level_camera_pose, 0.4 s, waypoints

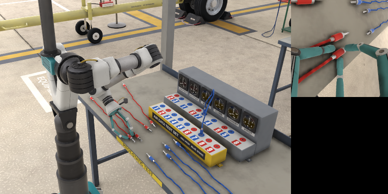R -70 1004 1364, 56 62 -55, -40 -39 -83, 25, tips 0 -17 198, 17 10 199, -16 11 199. Base. Camera 1020, 0 49 87, 100 -1 0
R482751591556562445460461417025t500500500i500500500m500500500 B500500500

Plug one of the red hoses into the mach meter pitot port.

R482752591555562444459461417018t500502501i496498500m503496500
